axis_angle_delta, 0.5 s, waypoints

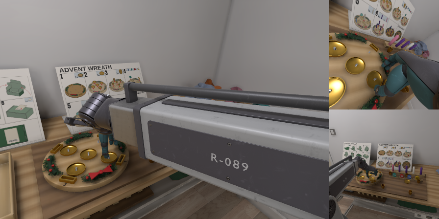R 646 120 78, 0 0 -100, 78 -62 0, 56, tips 15 11 122, 24 82 123, 6 82 123, -8 28 66, -17 31 57. Base. Camera 126 280 493, 73 -53 -43, -54 -84 10

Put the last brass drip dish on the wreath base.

position: 4.4 -17.0 1.7; rotation: 0.00 -0.02 -1.00 14.9; gripper: 6.1; thumb: 0.0 -0.1 0.0; index: 0.0 0.4 0.0; middle: 0.0 0.4 0.0; ring: -0.1 0.3 1.2; little: -0.1 0.1 1.2
base: 0.0 0.0 0.0
